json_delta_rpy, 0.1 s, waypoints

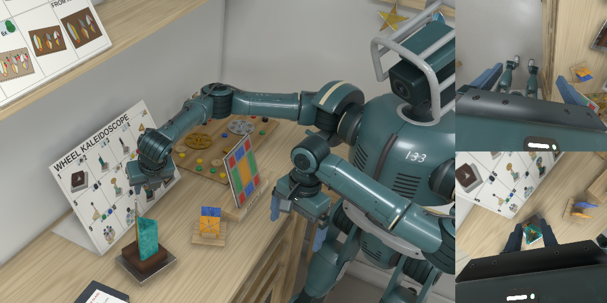R 522 -434 255, -12 -39 -91, -94 34 -2, 36. L 415 -31 341, 0 0 -100, 0 -100 0, 110. Base. Camera 1119 415 1145, -58 -55 -60, -72 69 6

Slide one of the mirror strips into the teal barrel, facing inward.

{"right": {"position": {"x": -82.1, "y": -108.9, "z": -0.3}, "rotation": {"roll": 7.4, "pitch": -2.0, "yaw": 30.1}, "grip": 0.22}, "left": {"position": {"x": 0.0, "y": -0.9, "z": -0.1}}, "base": {"forward": 0.0, "left": 0.3, "turn_left": 0.0}}
